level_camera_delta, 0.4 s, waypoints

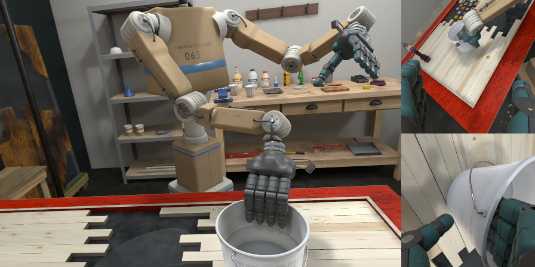R 144 481 648, -23 82 -53, -33 -58 -75, 52, tips 0 -40 180, 43 37 183, 14 37 183, -14 37 183, -43 37 183. L 475 156 964, -51 64 -57, -47 35 81, 156, tips 0 97 180, 43 -93 183, 14 -93 183, -14 -93 183, -43 -93 183. Camera 595, -3 32 95, 100 10 0

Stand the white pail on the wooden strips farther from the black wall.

R501484505502499500509t500494500i500505500m500505500r500505500l500505500 L500500500500500500500
